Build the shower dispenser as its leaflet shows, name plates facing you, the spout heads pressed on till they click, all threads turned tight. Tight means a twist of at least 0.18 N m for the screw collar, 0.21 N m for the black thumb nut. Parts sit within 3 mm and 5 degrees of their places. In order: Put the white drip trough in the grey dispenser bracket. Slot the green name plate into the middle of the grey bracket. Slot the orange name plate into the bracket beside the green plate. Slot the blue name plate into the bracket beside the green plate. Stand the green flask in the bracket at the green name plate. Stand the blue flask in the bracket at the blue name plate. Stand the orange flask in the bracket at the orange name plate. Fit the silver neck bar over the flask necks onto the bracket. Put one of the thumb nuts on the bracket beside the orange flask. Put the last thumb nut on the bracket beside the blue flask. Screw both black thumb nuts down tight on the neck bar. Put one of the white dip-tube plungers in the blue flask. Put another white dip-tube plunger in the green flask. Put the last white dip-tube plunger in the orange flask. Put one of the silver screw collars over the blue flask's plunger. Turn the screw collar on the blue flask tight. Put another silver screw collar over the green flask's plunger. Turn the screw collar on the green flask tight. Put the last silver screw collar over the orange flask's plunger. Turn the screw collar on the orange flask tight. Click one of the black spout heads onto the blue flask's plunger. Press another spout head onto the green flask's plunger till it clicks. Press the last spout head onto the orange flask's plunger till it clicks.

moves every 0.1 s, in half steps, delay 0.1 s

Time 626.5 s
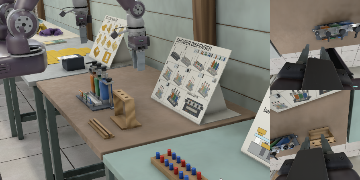C516 R497608680499600500532500405039e452500664 L434593775499600500505500400040e395483752

done
